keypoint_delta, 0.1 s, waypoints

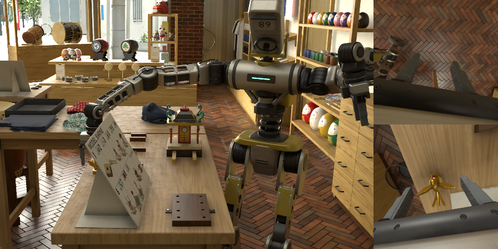R -355 593 1701, 0 100 0, 100 0 4, 90. L 547 313 1345, 25 97 -3, -13 0 -99, 60. Base. Camera 640, 0 24 97, 100 -2 0

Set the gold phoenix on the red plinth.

R500499501541500501461500498 L501500500 B500500500
